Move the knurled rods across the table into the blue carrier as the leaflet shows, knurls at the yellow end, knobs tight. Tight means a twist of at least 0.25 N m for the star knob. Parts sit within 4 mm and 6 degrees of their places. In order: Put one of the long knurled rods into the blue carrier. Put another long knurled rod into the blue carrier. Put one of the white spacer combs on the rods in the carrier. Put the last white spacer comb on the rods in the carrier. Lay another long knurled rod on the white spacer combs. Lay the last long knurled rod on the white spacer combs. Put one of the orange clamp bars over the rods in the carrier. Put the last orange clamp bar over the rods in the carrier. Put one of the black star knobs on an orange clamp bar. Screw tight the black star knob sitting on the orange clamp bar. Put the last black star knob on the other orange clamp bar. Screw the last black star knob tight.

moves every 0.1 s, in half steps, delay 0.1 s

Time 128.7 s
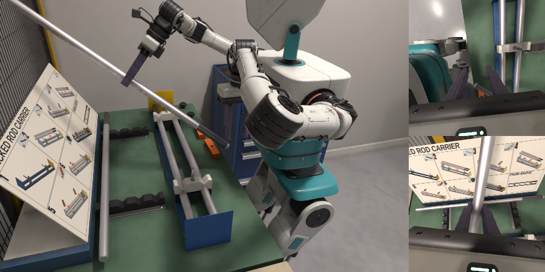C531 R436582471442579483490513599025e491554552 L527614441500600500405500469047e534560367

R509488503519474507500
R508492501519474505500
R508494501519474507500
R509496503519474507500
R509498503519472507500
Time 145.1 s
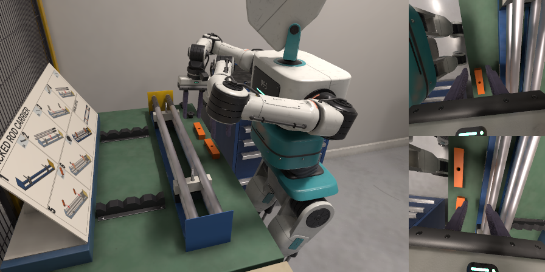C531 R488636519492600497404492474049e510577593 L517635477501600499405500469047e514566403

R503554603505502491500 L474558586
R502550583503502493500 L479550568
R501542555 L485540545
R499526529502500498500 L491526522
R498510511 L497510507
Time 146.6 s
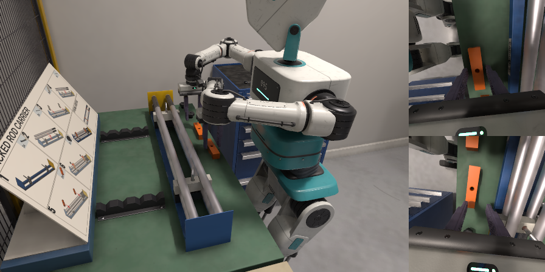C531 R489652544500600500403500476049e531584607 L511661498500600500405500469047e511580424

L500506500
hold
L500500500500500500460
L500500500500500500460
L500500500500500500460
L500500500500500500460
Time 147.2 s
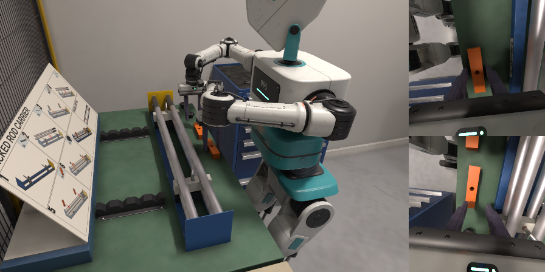C531 R489652544500600500403500476049e531584607 L511663498500600500405500469041e511582424

hold
hold
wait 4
R505500493 L500476498e501480496
R510500488e496498499 L499450494500496500500
R517498481e491492497 L494424479500488500500
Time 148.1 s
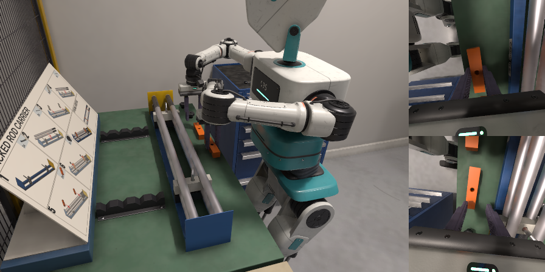C531 R490652543500600500403500476049e531584606 L510660498500600500405500469029e511580424

R520500476e489494496 L492408463500478500500
R522502474e487500494 L488410441500466498500
R520500476e487500494 L483420424498456498500
R517498481e489500496 L481434410498448498500
R510498488e493500497 L479446402500444498500
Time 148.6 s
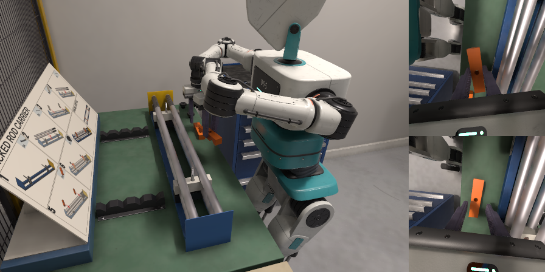C531 R495652537500600500403500476049e528583605 L507637483499600500419500442029e513566410

R505500493e498500498 L476458396500440500500
Re500498500 L476466393498436500500
L475468391498436498500
L475470391498438498500
L475474391498436498500
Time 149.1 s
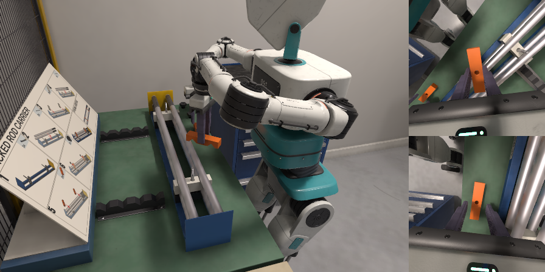C531 R496651536500600500403500476049e527583605 L501626454500600501465500406029e522560384

L476478393500436500500
L476486394500438500500
L477496402498444500500
L484510430498460500500
L491520461498478500500
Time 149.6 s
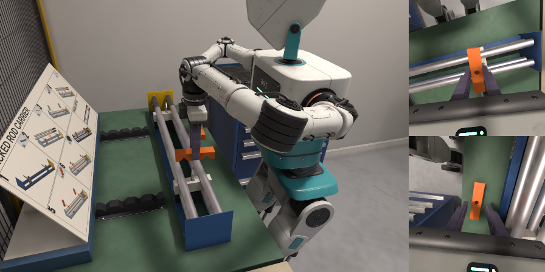C531 R496651536500600500403500476049e527583605 L494622426500600500521501402029e536561365

L497516484498490500500
hold
hold
hold
R500510500 L498510500502502498500
R502522500 L496520501
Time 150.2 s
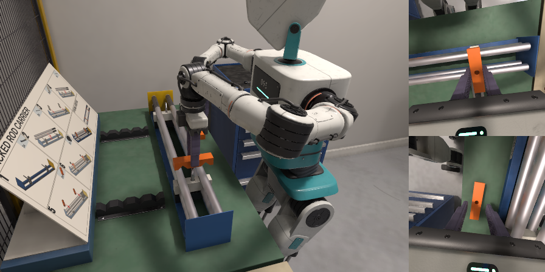C531 R496651536500600500403500476049e527583605 L494625423500600500528500404029e538562362

R500534500 L496528501
R500538500 L498532500
R500536500 L500538500
R500530500 L502540500
R500522500 L500532500
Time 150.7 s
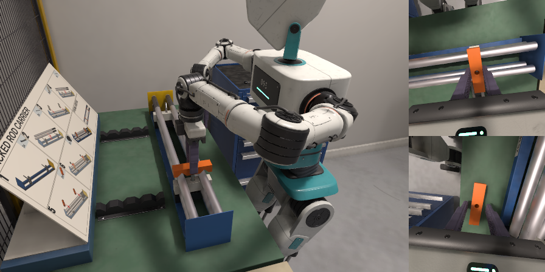C531 R496661536500600500403500476049e526585604 L493634423501600500528500404029e536567361

R500514500 L500520500
L500508500
R500502500
hold
R500500500500500500460
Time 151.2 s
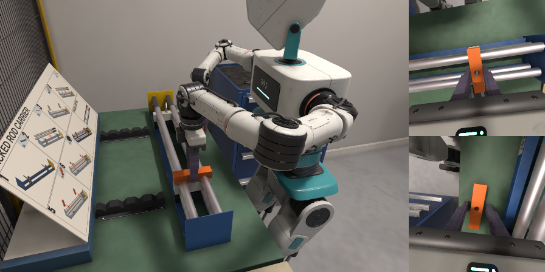C531 R496664536500600500403500476049e526586604 L493638423500600500528500404029e536569361

R500500500500500500460
R500500500500500500460
hold
R500500500500500500460
R500500500500500500490
R500500500500500500490
R500500500500500500490
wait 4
L500502500500500500519
hold
hold
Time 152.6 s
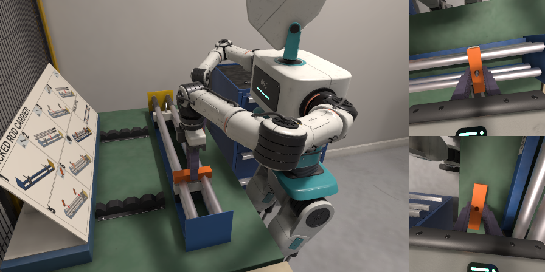C531 R496664536500600500403500476030e526586604 L493638423500600500528500404029e536569361

hold
hold
hold
R500486500 L500494500e502492502
R498460500500502500500 L500486500500496500500e503486504
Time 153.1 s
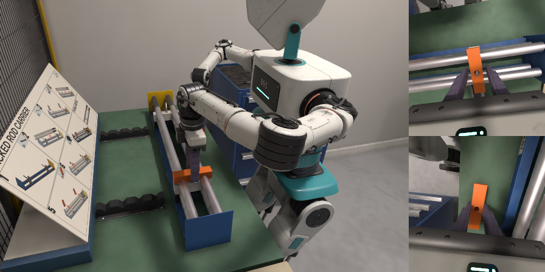C531 R496663536500600500403500476030e526586604 L493638423501600500528500404048e536569361

R492430501500510500500e502482502 L500476500500490500500e502490502
R480406503500522500500e496474499 L500470500500484500500e502486502
R466398506500540500500 L500468500500478500500e503480504
R453404508500556500500 L500468500500472500500
R443422510500564500500 L500470500500466500506
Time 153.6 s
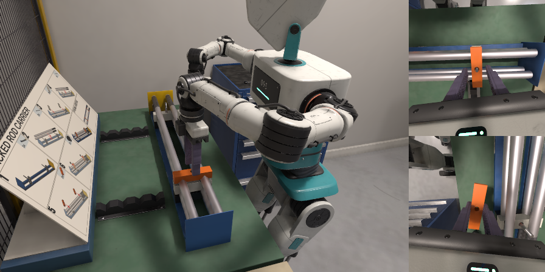C531 R491641537499600500400499499030e526582604 L493631423500600500541500409048e537565362

R441442510500568500500 L500472500500464500500
R439456510500570500500 L500474500500466500500
R439464512500570500500 L500476500500466500500
R439468510500570502500e477484484 L502478500500466500500
R439472510500570502500e477482482 L502480500500468500500
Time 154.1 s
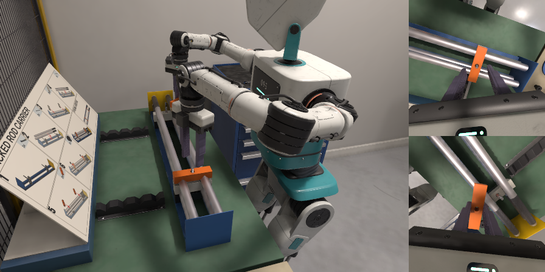C531 R474627540500600499420501560030e518578600 L493623423500600500569500428054e538561362

R441478510500568502500e477488482 L500488500500472500500
R443488510500564502500e479492483 L500494500500478500500
R453500510500552502500e484496487 L500500500500484500500
R469516507500536502500e490498491 L500506500500490500500
R484520503500520502500e495504497 L500508500500494500500
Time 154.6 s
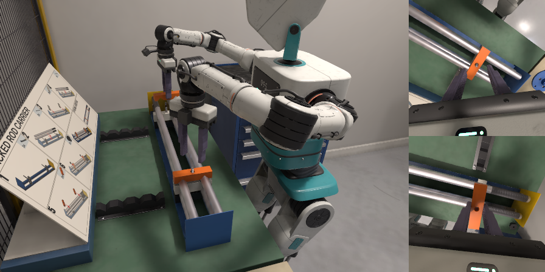C531 R460624543499600500466500594030e512574595 L493621423500600500583500445054e539558363

hold
R500502500
R500500500500500500500
hold
R500500500
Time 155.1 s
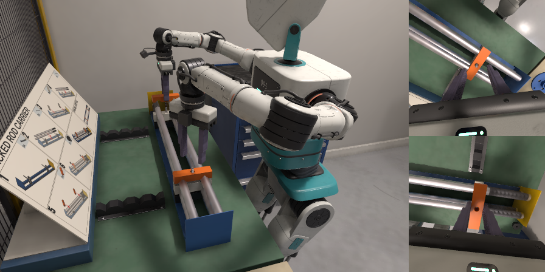C531 R458626543499600500472500596030e512575594 L493622423500600500584500446054e539559363

R500508500
R500522500
R498536500500500498500
R500548500
R500548498
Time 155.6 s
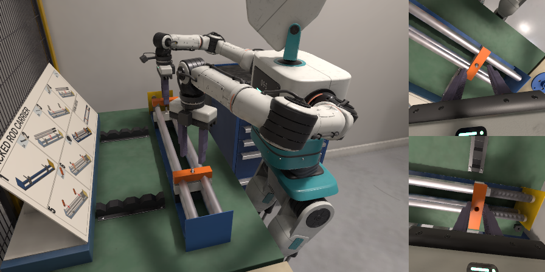C531 R458633543500600500472500596030e512577595 L493622423500600500584500446054e539559363

R500538500
R500522500
hold
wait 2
R500502500500500500519
hold
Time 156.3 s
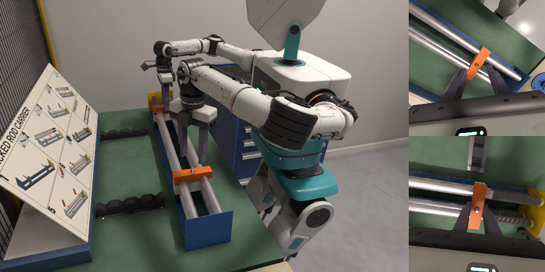C531 R458639543500600500472500596030e512579595 L493622423500600500584500446054e539559363

hold
hold
R500500500
hold
R500488500 L507500495
R500466502 L521498482
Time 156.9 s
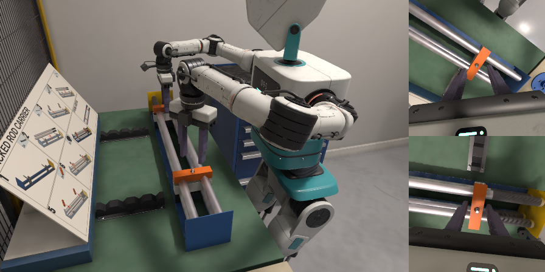C531 R458639543500600500472500596049e512579595 L493622423500600500584500446054e539559363

R505444507500494500506 L537496465
R517430517500488500500 L553496451e556504458
R528442534500480500500 L563494443e569504454
R541472548500470500500 L569492438
R549506561502462500500 L570494435
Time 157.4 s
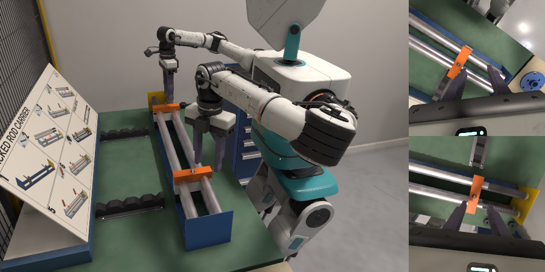C531 R464624550499600499457500590055e518577599 L508621409499600501584501446054e556561350

R556536568502456498500 L572494435
R559558571500454498500 L572494433
R556568570500456500500 L572496433
R551570564500460500500 L568500436
R546572555502464498500 L563504441
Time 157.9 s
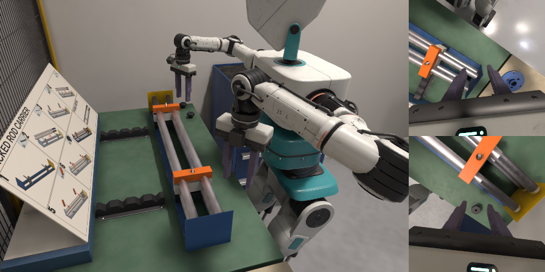C531 R478637567499600500427500568055e537583609 L526620393499600501584501446054e577568342

R536568543502472498500e559514510 L551508451
R520554525500484500500e537510504 L535512466
R508534511500494500500e518506501 L519512481
R503514504
hold
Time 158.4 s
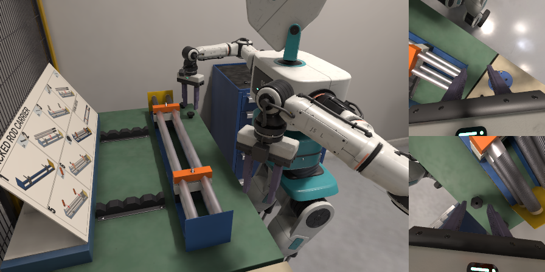C531 R485652575500600500416500554055e550586612 L536622383499600501584501446054e594578340

R500500500500500500500
hold
hold
R500514500
R500532500
R500544500
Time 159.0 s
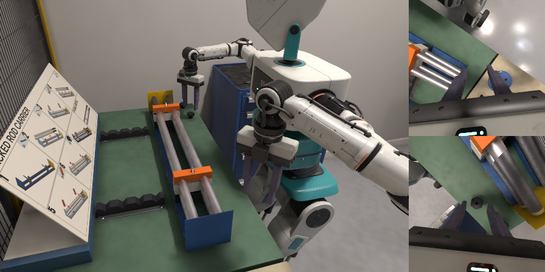C531 R485654575500600500416500554055e550586612 L536622383500600500584500446054e594577340

R500546500
R500536500
R500524500
R498512500
hold
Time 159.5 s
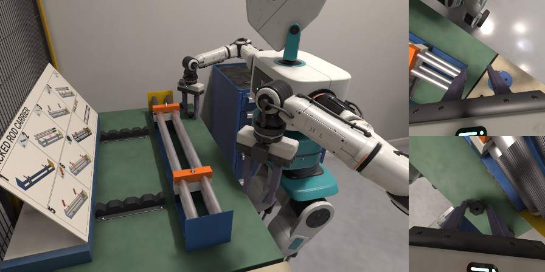C531 R485663575500600500416500554055e550585612 L536622383500600500584500446054e594577340

hold
R500500500500500500460
R500500500500500500460
R500500500500500500460
hold
R500500500500500500462
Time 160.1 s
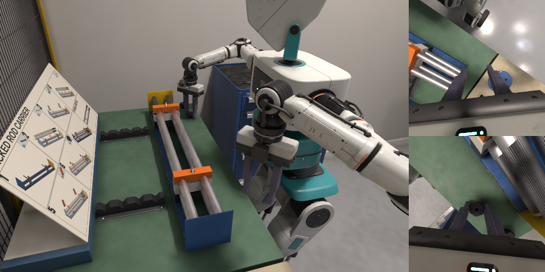C531 R485664575500600500416500554038e550585612 L536622383500600500584500446054e594577340

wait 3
R501476494
R501450484500498500500
R503434459500494500500
R504428430500488500500
R505436410500484500500
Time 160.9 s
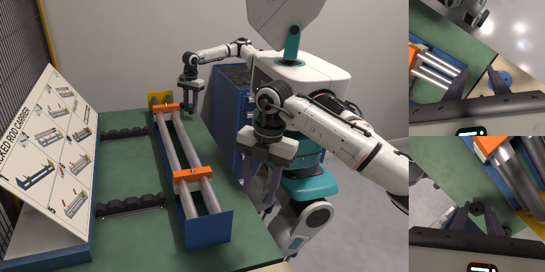C531 R485652568499600500414500552038e546585611 L536622383500600500584500446054e594577340

R505450398500484498500
R506464390500482498500
R507472385500482500500e408478461
R507476385498482500500e407472453
R507478385498482500500e405468439
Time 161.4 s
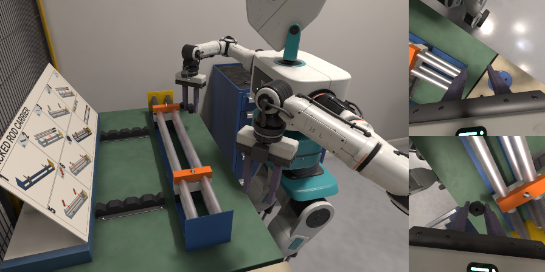C531 R487641542499600501408499538038e527581605 L536622383500600500584500446054e594577340

R507480385498480498500
R507478385498480498500
R507478383498482500500
R507480385498482500500
R507480385498482500500e438470397
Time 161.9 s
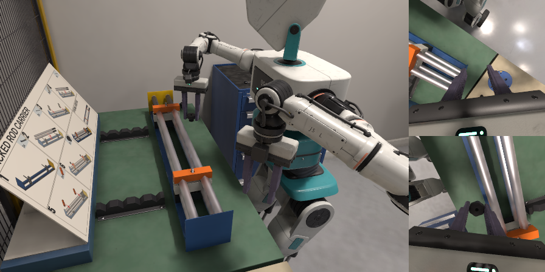C531 R489635510500600501402500521038e501573584 L536622383500600500584500446054e594577340

R505478386498482500500
R505478386498480500500
R507478385498480500500
R507480385498482500500
R505478386498482500500
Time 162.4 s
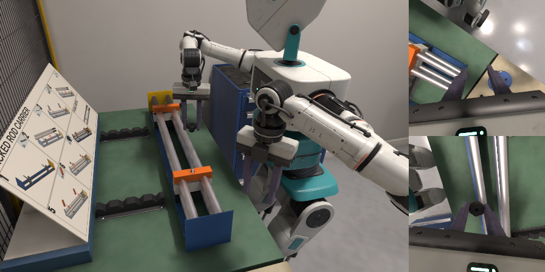C531 R491629475500600501400500501038e486566546 L536622383500600500584500446054e594578340

R505478386498480500500
R505480384498480502500
R505482384498482502500
R505484386498482502500
R503492388496482501500
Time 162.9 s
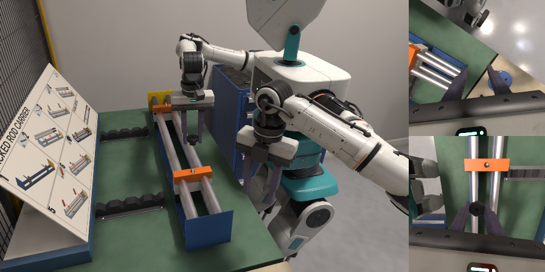C531 R492624447500600501401501485038e487564520 L536622383500600500584500446054e594578340

R503502396496482501500
R502516425498488502500
R499524458498492502500
R495518483
R495506497
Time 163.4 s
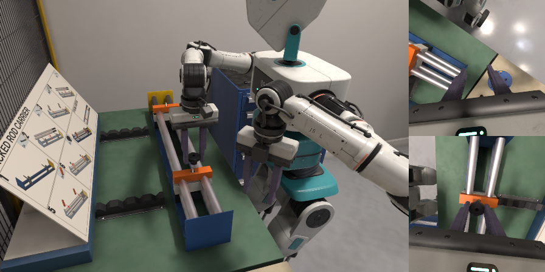C531 R494626423500600501404500472038e495566498 L536622383500600500584500446054e594578340

hold
hold
hold
R498504500
R498508500
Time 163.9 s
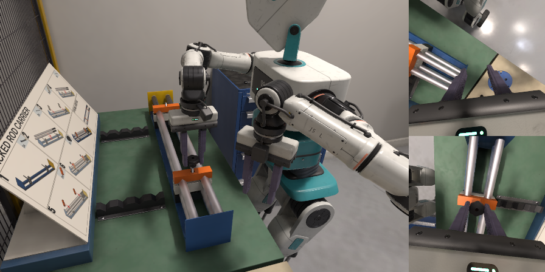C531 R493627423500600500404500472038e495566498 L536622383500600500584500446054e594578340

R500512500
R500512500
R498512498500502500500
R498512500
R500512500
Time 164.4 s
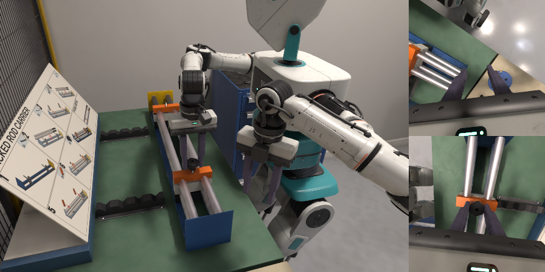C531 R493630423500600500404500472038e494568498 L536622383500600500584500446054e594578340

R500508500
hold
hold
R500502500500500500516
hold
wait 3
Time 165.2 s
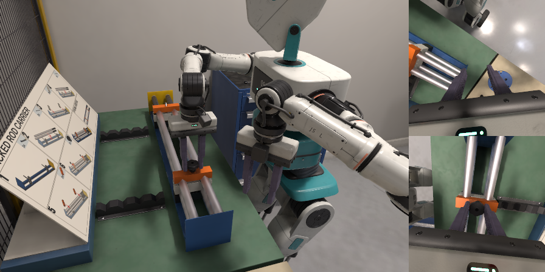C531 R493631423500600500404500472044e494568498 L536622383500600500584500446054e594578340

hold
R501488504 L497498505500498500500
R499466508 L489498510500494500500
R495448529500498500500 L479498520500488500500
R492444558 L470498527500484500500
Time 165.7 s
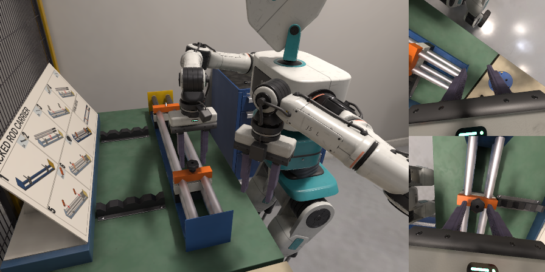C531 R493626424500600500404500472054e494567498 L535622385500600500586500449054e592577340

R490454587500496500500 L463498535500480500500e448466507
R489472603 L456496540500476500500
R488490611502496498500 L453494544500474500500
R487502616502494498500e480502611 L451496545500472500500
R487508616502494498500e488506611 L451496545500472502500
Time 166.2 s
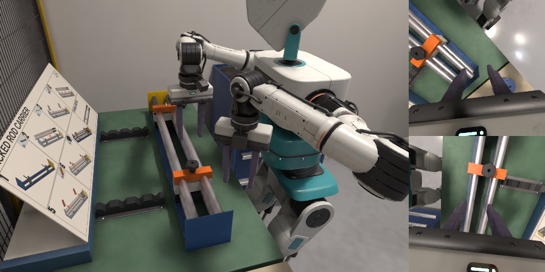C531 R490618453499600499405499468054e486562528 L522621396501600500596499471054e573566343

R489510615502496500500e497512612 L451496547500472502500
R489512615502496500500e504518611 L451496545500474500500
R487512616502494498500e514518609 L449496545500474500500
R487512616 L451496547500472502500
R487512616504496497500 L451498547500472502500
